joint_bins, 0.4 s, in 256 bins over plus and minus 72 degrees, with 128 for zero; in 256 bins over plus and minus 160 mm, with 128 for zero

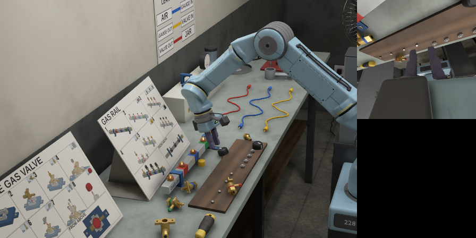R joints 96 46 -1 87 -20 75 -17, 4 -524 102, 4 28 -96, -98 19 1, 22. Torso joints 530. Base. Camera 1588 69 925, -84 -38 -39, -39 92 -5

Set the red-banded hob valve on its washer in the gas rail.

125 119 127 155 167 108 176 78 128 128 128 128
